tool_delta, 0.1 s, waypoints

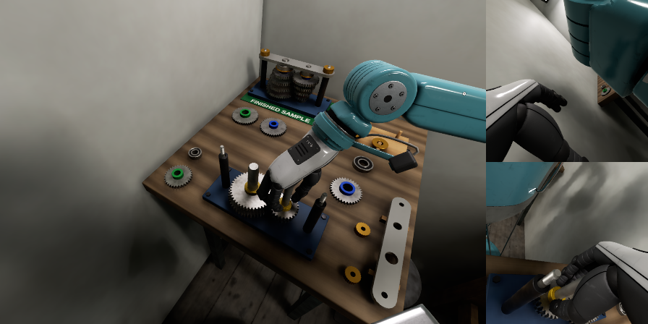R 78 359 213, 0 100 0, -95 0 -31, 21, tips 15 28 124, 24 63 125, 6 64 125. L -360 227 -130, 10 88 47, -20 48 -85, 96, tips 15 12 123, 21 -106 124, 4 -106 125. Base. Head -16 50. Camera 433, 0 76 65, 100 0 0

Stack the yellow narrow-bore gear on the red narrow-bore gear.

R500500465500500500512t500492500i500510500m500508500 L500501500499500499500 B500500500 E501500
